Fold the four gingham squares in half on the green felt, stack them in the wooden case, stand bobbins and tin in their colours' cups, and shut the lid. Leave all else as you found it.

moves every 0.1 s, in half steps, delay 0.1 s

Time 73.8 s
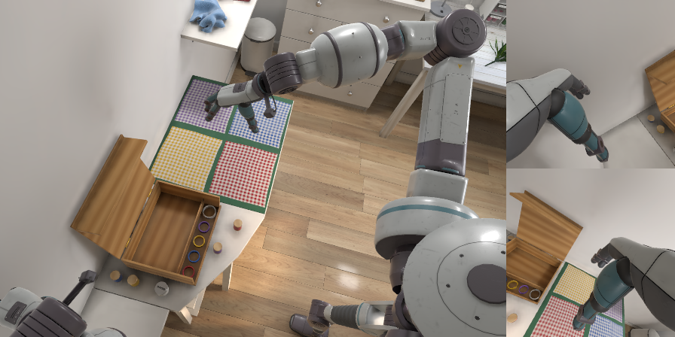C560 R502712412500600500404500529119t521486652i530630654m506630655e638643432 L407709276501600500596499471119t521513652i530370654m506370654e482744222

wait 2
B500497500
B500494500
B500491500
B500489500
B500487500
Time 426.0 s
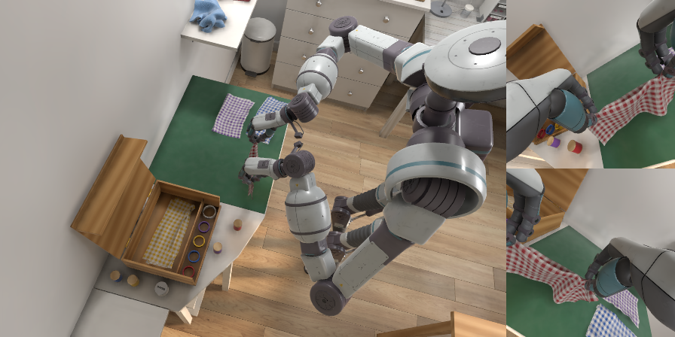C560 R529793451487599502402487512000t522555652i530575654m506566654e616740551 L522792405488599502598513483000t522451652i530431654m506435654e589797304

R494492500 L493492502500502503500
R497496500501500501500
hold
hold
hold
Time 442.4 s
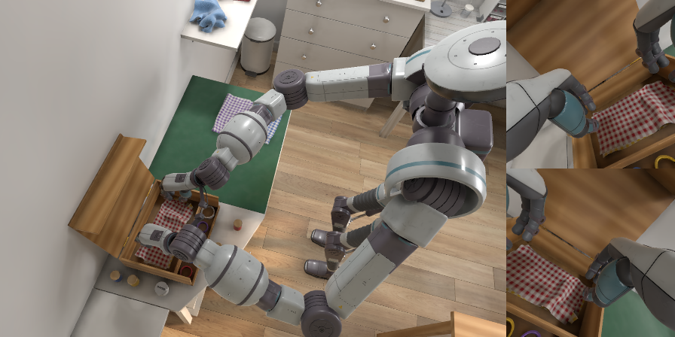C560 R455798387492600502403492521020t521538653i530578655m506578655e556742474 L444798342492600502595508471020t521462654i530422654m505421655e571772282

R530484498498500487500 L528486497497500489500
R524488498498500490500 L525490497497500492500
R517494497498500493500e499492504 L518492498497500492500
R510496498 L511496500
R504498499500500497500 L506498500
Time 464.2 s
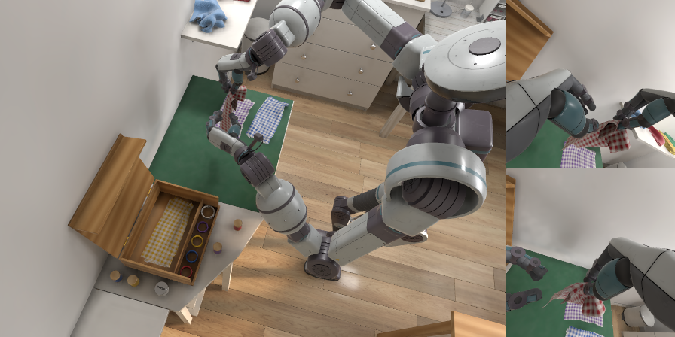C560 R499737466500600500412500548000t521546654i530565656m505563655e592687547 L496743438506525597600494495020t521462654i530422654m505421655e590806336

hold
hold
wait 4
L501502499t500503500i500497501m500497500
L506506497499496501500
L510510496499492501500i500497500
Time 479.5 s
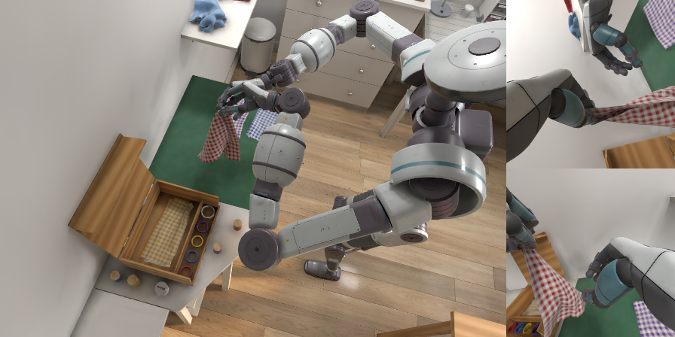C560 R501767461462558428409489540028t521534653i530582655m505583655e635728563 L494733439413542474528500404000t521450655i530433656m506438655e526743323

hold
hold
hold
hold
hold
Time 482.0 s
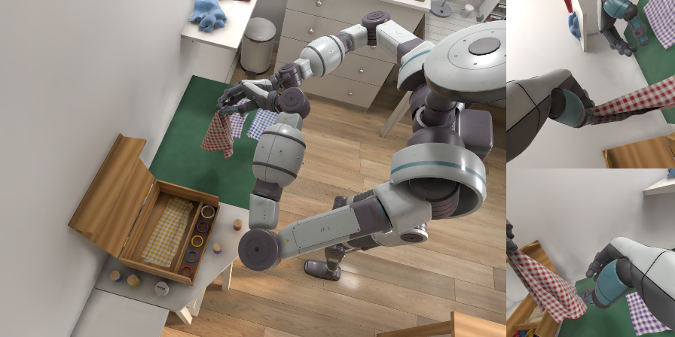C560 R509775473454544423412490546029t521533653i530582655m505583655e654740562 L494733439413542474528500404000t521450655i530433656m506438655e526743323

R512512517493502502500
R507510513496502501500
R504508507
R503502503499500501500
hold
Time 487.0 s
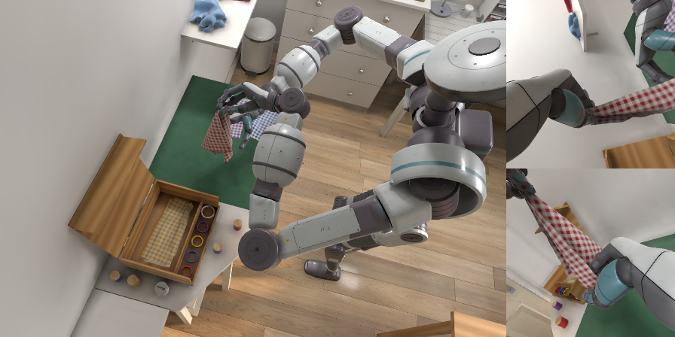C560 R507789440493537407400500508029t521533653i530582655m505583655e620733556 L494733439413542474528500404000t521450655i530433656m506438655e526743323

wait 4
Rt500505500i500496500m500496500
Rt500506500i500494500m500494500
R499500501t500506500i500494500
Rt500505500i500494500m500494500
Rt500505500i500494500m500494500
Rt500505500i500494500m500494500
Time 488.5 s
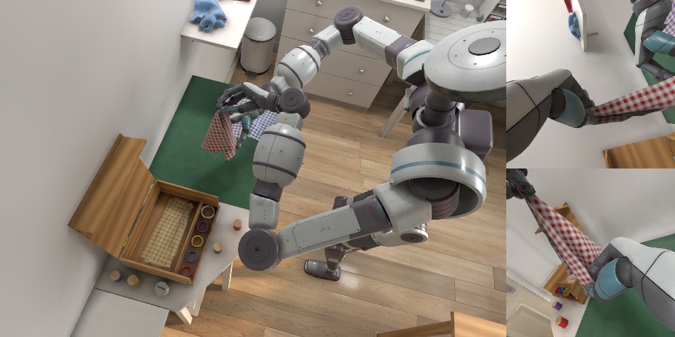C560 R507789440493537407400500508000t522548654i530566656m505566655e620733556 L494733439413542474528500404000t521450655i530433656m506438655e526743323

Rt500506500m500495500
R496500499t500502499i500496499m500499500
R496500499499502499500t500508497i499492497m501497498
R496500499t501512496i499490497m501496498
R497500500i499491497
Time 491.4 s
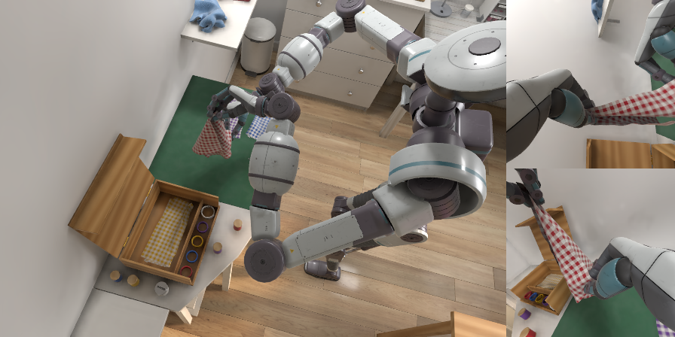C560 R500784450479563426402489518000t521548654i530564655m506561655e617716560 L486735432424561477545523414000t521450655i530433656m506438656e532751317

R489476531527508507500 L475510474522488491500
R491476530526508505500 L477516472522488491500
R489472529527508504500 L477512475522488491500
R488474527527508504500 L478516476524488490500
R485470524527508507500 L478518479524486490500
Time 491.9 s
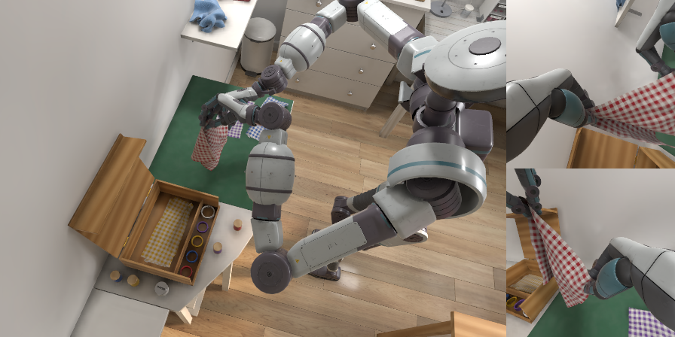C560 R497778459471577444405479521000t521548654i530564655m506561655e616705561 L480738426432572483556535425000t521450655i530433656m506438656e537756311

R485470524526508505500 L478522479522486491500
R483466523526508505500e481456493 L480522481522488491500
R483464523527508504500 L481524479522488491500
R483464517528508505500 L483526483524488490500
R482466516527510504500 L483528486524488490500e522524488
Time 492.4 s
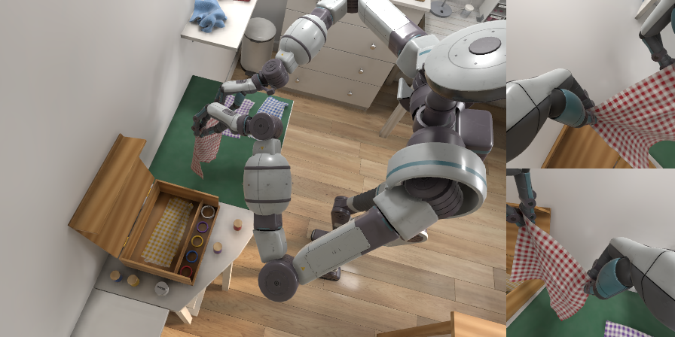C560 R492770466463586465407469522000t521548654i530564655m506561655e612695559 L476745421441580492567544440000t521450655i530433656m506438656e544762307

R482468513526510505500 L481524490522488491500
R479468510526508505500 L483522492522488491500
R480470506526508505500e466468481 L484522496524488490500
R480470506528508505500e463466478 L484522496524488490500
R480472503526508505500e464470477 L484520496522488491500
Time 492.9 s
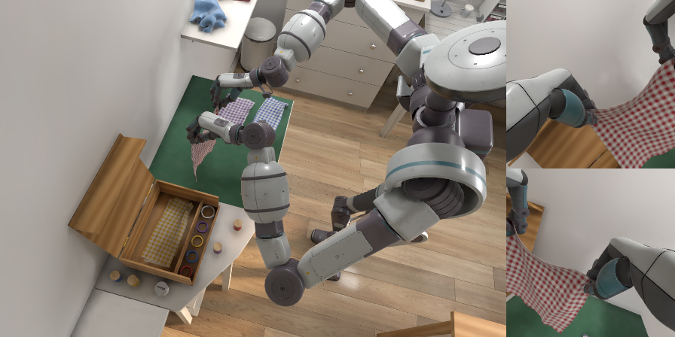C560 R487762470457589488411460521000t521548654i530563655m506561655e605688555 L472751420449586504577548458000t521450655i530433656m506438656e549769307

R480476503524508504500 L487516496520488491500
R483478503521508504500 L490514499518490493500
R487484502517506502500 L492514500514492494500
R490490502511504503500 L493510502510494496500
R494492500509502503500 L496504501506496497500
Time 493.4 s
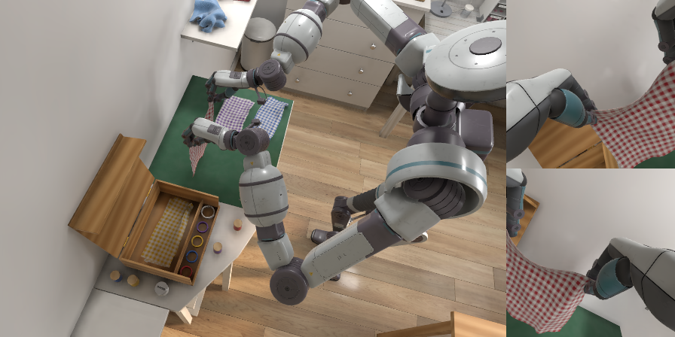C560 R483756471453588506414453519000t521548654i530563655m506561655e598683551 L469755419454588513583548472000t521450655i530433656m506438656e553774309

hold
R500498500 L500500500
L500500500
hold
hold
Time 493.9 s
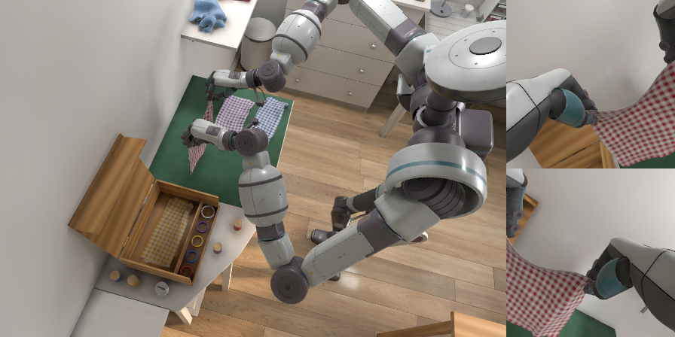C560 R482755472453588509414452518000t521548654i530563655m506561655e597683550 L469756419455588514584548474000t521450655i530433656m506438656e553774309

hold
hold
hold
hold
hold
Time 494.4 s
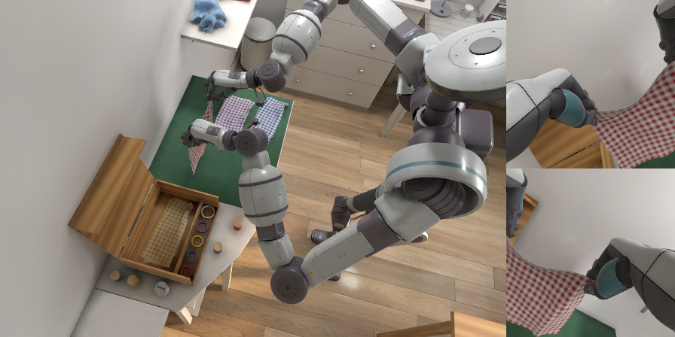C560 R482755472453588509414452518000t521548654i530563655m506561655e597683550 L469756419455588514584548474000t521450655i530433656m506438656e553774309

hold
hold
hold
hold
hold
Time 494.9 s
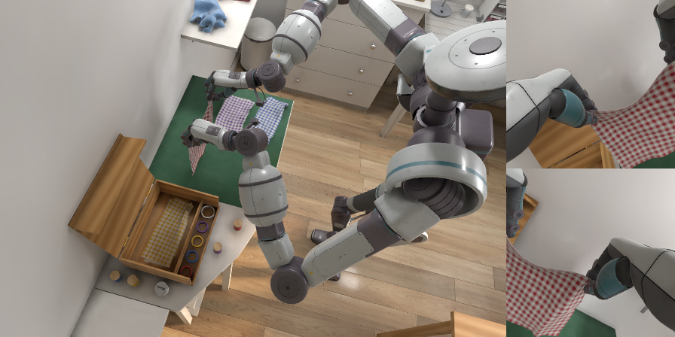C560 R482755472453588509414452518000t521548654i530563655m506561655e597683550 L469756419455588514584548474000t521450655i530433656m506438656e553774309

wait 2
R494502503 L494502500
R487506504 L487506502
R479512507 L479510505
R472516509e486502492 L472514506
R469522512 L466522506501500501500
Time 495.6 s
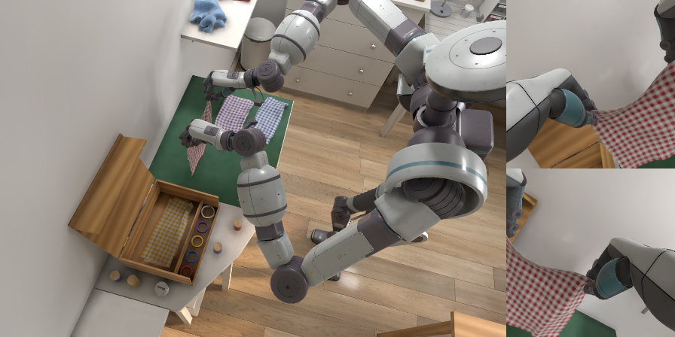C560 R479757473453588509414452518000t521548654i530563655m506561655e596684549 L466757420455588514584547474000t521450655i530433656m506438656e552774311

R468526513 L466528503
R473530510 L472530503e506500497
R482534507501502499500 L480532503e507500496
R494538503 L493538502500502500500e513508493
R504544499500500500500 L504544499
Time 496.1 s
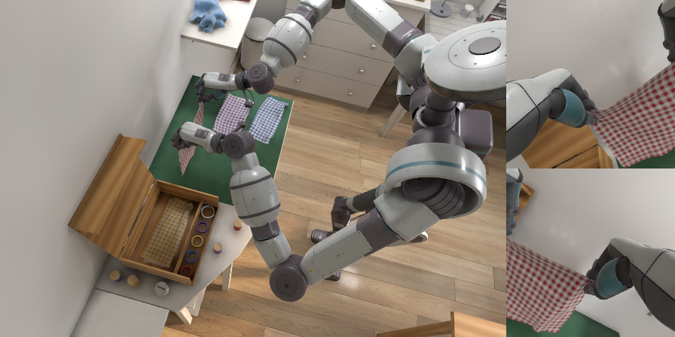C560 R473764475453588510414452518000t521548654i530563655m506561655e592688547 L459764421454588514584548474000t521450655i530433656m506438656e554775311

R514542497 L513542496
R518538495e501522501 L520540494
R525542494 L527540492
R528538491 L530540492
R534536491 L531536491
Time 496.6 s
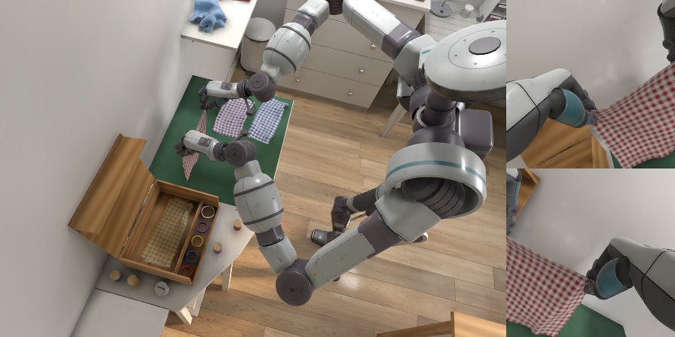C560 R477775474453588510414452518000t521548654i530563655m506561655e593695548 L463775420454588515584548474000t521450655i530433656m506438656e561780307

R534534491e504518504 L534534491
R535534492 L534532491
R534534491 L535534492e529512481
R532532492 L534532491501500501500e531510480
R532530492 L531532491e532510481
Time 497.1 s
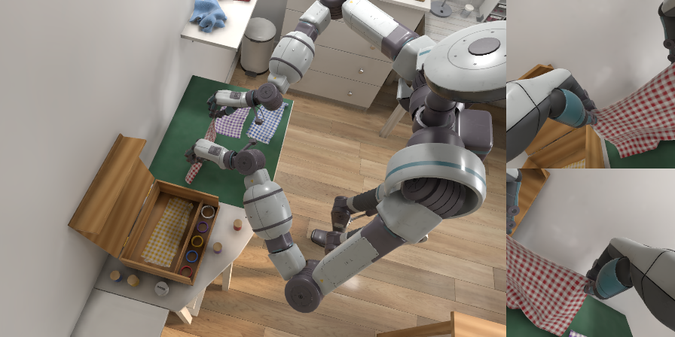C560 R486783472453588510414452518000t521548654i530563655m506561655e595700549 L472783418454588515584548473000t521450655i530433656m506438656e568784303

R534536491501500501500 L531536491e532514484
R530532492 L530530492500500503500e531514485
R530534492500500503500 L530532492e532514484
R528534491500500503500 L530536492500500503500e534514485
R528530491 L528532494501500504500e534512485
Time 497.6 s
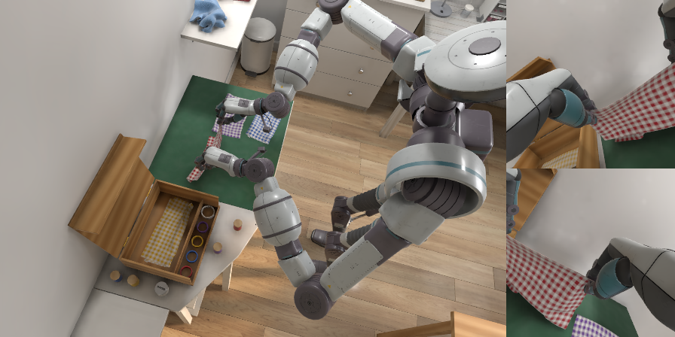C560 R494792470451587510415450518000t521548654i530563655m506561655e596707549 L480792415453587515583550474000t521450655i530433656m506438655e577787298

R530534492501500501500 L530534492
R530532492501500504500 L530532492500500503500
R530532492 L530530492
R530532492500500503500e503524497 L530532492500500503500
R531532494e503522497 L530532492
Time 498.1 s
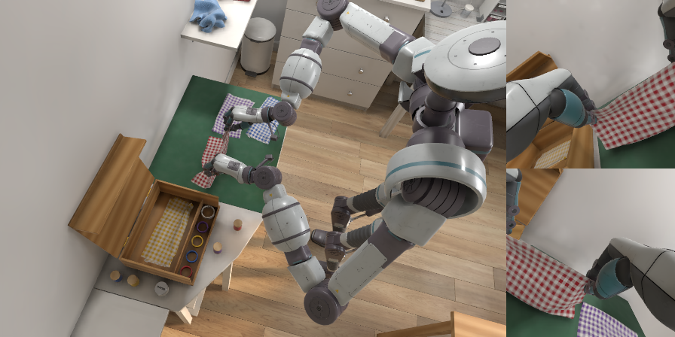C560 R501800468449585510416448517000t521548654i530563655m506561655e597714549 L487800414450585516581552474000t521450655i530433656m506438655e586790295

R531532491500500503500e503524497 L531534491503500503500
R531532491e504528496 L531534491503500503500
R531532491501500504500e504528496 L531532491
R531532491 L530530492500500503500
R532534492 L532532492500498503500
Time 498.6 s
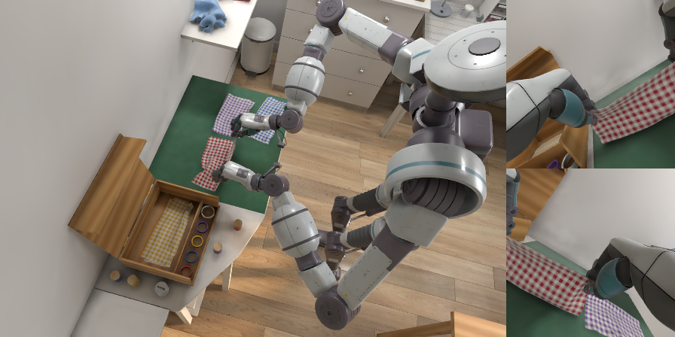C560 R509808466447584511418446517000t521548654i530563655m506561655e599720549 L495808412449584517580554475000t521450655i530433656m506438655e595792292

R532530492501500501500 L532532492500498503500
R532530492501500504500e504526496 L532528492501500504500e535504487
R532528489e501524493 L531528491
R532528489500500503500 L532528489500500503500
R534528491500500503500e520540500 L532526492500500503500
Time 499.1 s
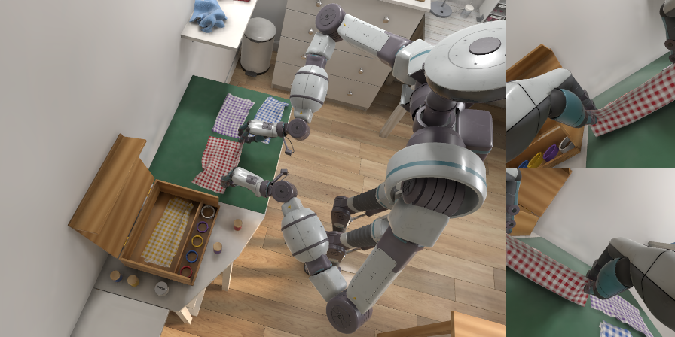C560 R517815464445583511419444517000t521548654i530563655m506561655e600727548 L503815409446582517579557475000t521450655i530433656m506438655e605794289

R535528492501500504500e534552502 L535526492501500504500
R535524492 L534524491
R532520492501500504500 L534522491501500504500
R532522492501500504500 L531522491
R528520494 L527522492500500503500
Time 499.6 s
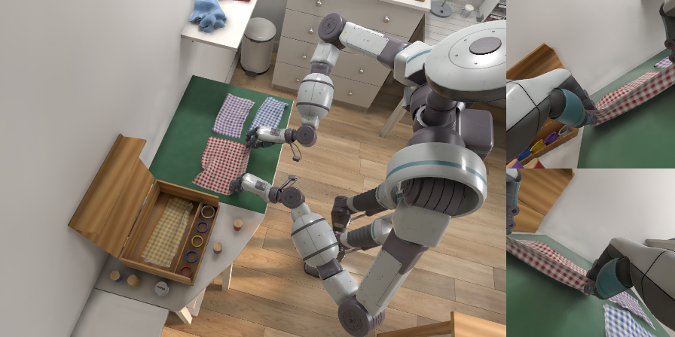C560 R526821461442581512421441516000t521548654i530563655m506561655e606737547 L512821407443580518577559476000t521450655i530433656m506438655e615795287

R521514495500500503500 L521514495
R514510497 L517510497501500501500
R511508497 L510506496
Re494500497
L501502499
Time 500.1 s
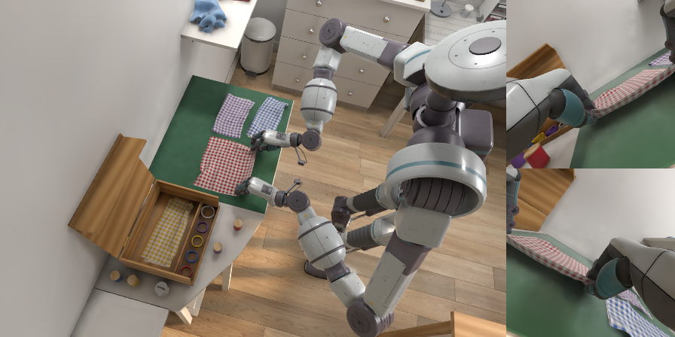C560 R530824460441580512422440516000t521548654i530563655m506561655e607740547 L516824406442580519576561476000t521450655i530433656m506438655e620795286

hold
hold
hold
hold
hold
hold
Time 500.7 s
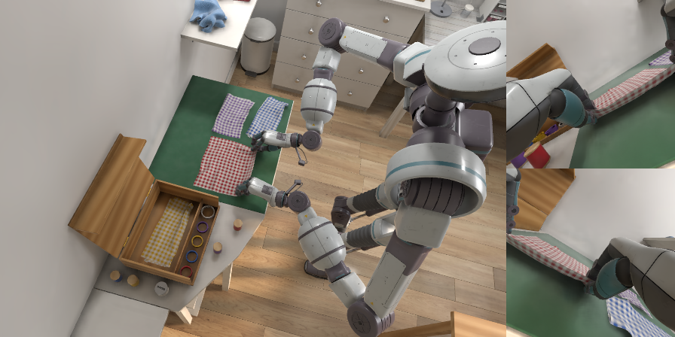C560 R530824460441580512422440516000t521548654i530563655m506561655e607739547 L516824406442580519576560476000t521450655i530433656m506438655e620795286

Rt501512496
R503498500t501505498i500498499m500504500 L501498499t501494497i499503498m500498498
R504498499t501495499i500511501m500513500 L504498499t501506499i500493499m500487500
R504496499t501489499i500514499m500514500 L506498497t500514499i500488499m500480501
R504496499t501488499i500517499m500513499 L507498498499498501500t501515499i500486499m500486499
R504496499t500491500m500509500 L504496499i500491499m500492499
R504498499t500497500i500505500m500506500 L506498500t500504500i500497500m500499499e497498497
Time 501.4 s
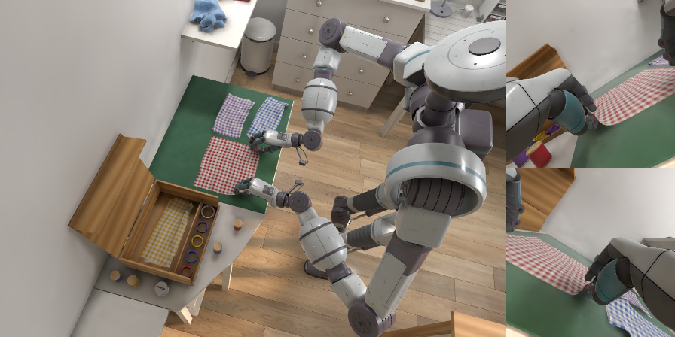C560 R531823460441580512422440516019t522537653i530577654m506576654e607739547 L517824406442579518576561476021t521462653i530421655m506421655e621795286

R503498500 Le494494494
R501500501501500501500
R500500500 L500500500
hold
hold
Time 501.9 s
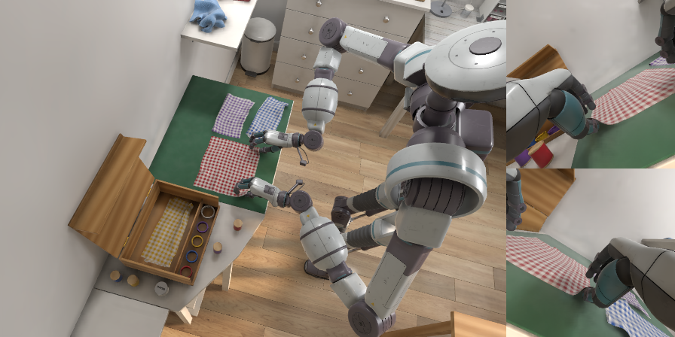C560 R532823460441579513422439516024t522536653i530580654m506580654e607740547 L518824405442579518576561476024t521464653i530420655m506420654e620795285

R504498499 L504498499
R511498497 L510498498
R518498495 L518496495
R524496495497500500500 L524494495
R527494492e506502503 L525490494500500497500
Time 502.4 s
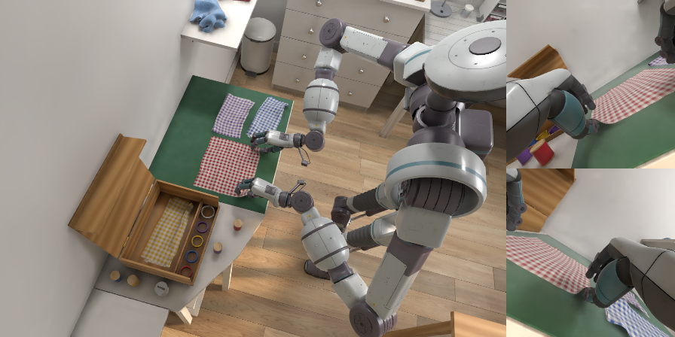C560 R534823459441579512422439516024t522536653i530580654m506580654e609740548 L520823405442579518576561476024t521464653i530420655m506420654e623794284

R527492492499502499500 L525490494
R524490492499500496500 L524490492499500496500
R523488494500500494500 L524490492499502496500
R520486494500500494500 L520488494499502496500
R517488494e516506507 L518488495499500496500
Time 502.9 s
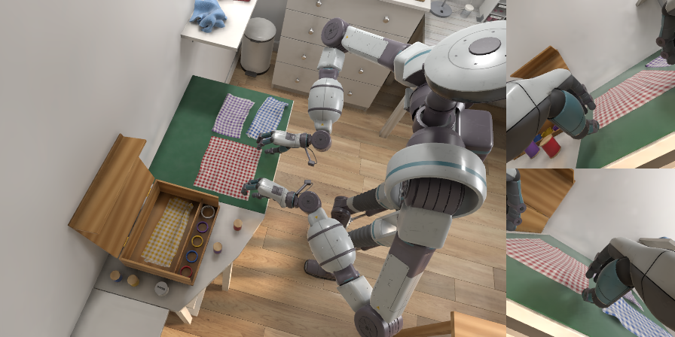C560 R541820458443581512421442517024t522536653i530580654m506580654e611740549 L527820403444581518577558475024t521464653i530420655m506420654e625792281

R511490497500500497500e523510508 L511490497
R508494500500500497500e526512508 L507494498500500497500
L503496500
hold
R499500499 L500500500
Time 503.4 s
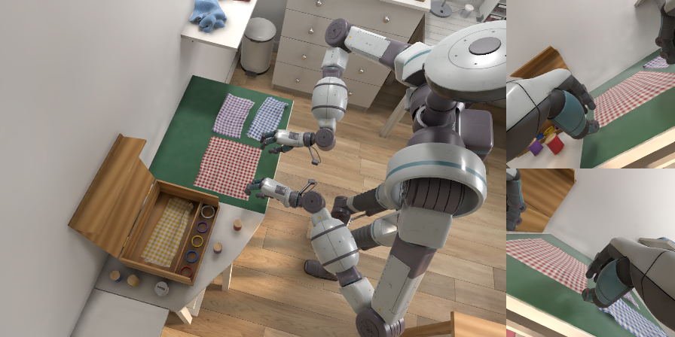C560 R543819457445583511419444517024t522536653i530580654m506580654e615742550 L529819403446582517579557475024t521464653i530420655m506420654e625792280

hold
Rt500498500i500502500m500502500 Lt500501500i500499500m500499500
R496494499499500499500t500494500i500506500m500506500 L497494503499498499500t500504500i500495500m500495500
R491488497499502496500t500491500i500509500m500509500 L493488507499498496500t500508500i500492500m500492500
R482478496498502493500t500489500i500511500m500511500 L486480514497498492500t500510500i500490500m500489500
R474474495497502489500 L481474517497496489500t500509500i500491500m500491500e457512525
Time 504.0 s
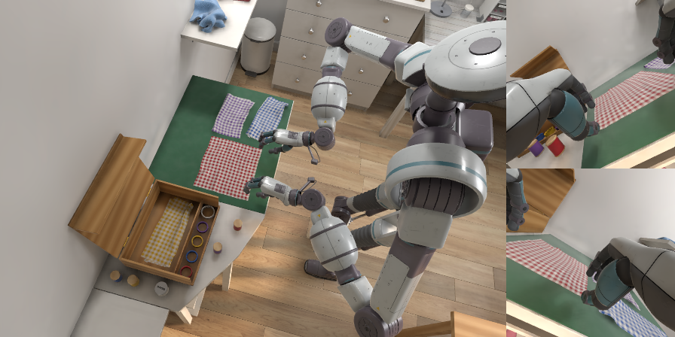C560 R542817456447584511418446518041t522528653i530589654m506589654e614741550 L528817404448584516581554476038t521471653i530413655m506412654e622793282

R463468495497504486500t500495500 L472468520496494487500t500506500
R457468495495506482500e467466496 L467468523494494483500
R452474501495504479500e467460499 L457476522493496479500
R449484507494502475500e473456502 L451484519494498475500
R449494512492502473500e479458505 L449494515492498473500
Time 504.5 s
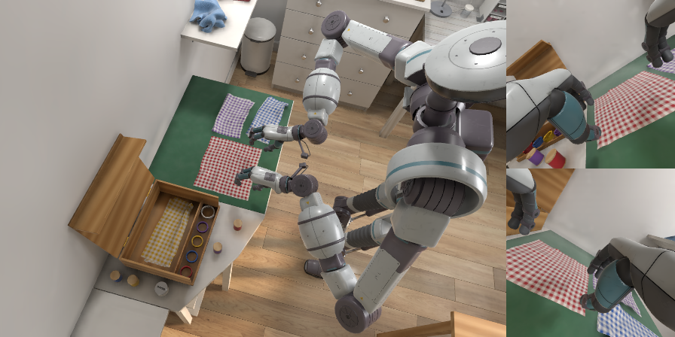C560 R531811456462592510411461523050t521523653i530593654m506593654e607732550 L519811409462592510589539477049t521477653i530407655m506407654e606797293

R446492512492500473500e479456502 L449492518492500473500
R447494515492500473500e479456502 L447496518491500472500
R447494515492500473500e476456499 L444496515492500470500
R447496515492500473500 L445496514494500472500
R447496515492498473500 L446496512494500475500
